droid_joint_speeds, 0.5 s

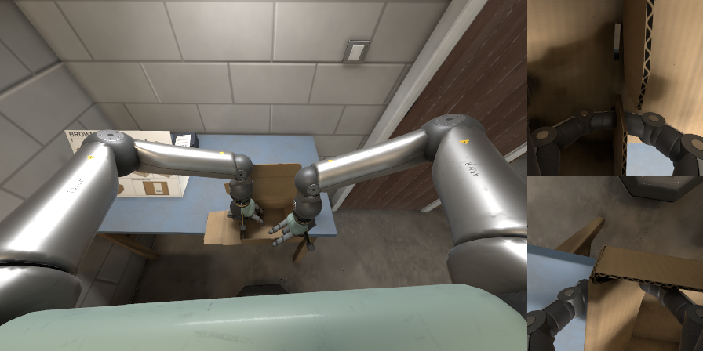R joints 87 31 -118 124 -69 -21 78, 365 -145 48, 5 -5 -100, -21 98 -6, 44, tips 0 -30 144, 23 100 131, 0 32 146, -23 98 133. L joints 82 15 -112 97 -71 -11 80, 440 65 19, -1 6 -100, 4 100 6, 0, tips 0 11 129, 23 -81 144, 0 -5 130, -23 -82 143. Torso joints 788. Base. Head -3 52. Camera 127 -1 708, 61 -3 -79, -5 -100 0

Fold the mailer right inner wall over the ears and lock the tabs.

[-0.02, -0.01, 0.04, -0.06, -0.04, 0.04, 0.27, 0.84, 0.000, 0.011, -0.002, 0.000, -0.012, 0.008, 0.000, -0.014, -0.003, 0.000, -0.014, 0.011, 0.00, 0.00, 0.00, -0.01, 0.00, 0.00, -0.01, 1.00, 0.000, 0.000, 0.000, 0.000, 0.000, 0.000, 0.000, 0.000, 0.000, 0.000, 0.000, 0.000, 0.000, 0.000, 0.000, 0.000, 0.00, 0.00]
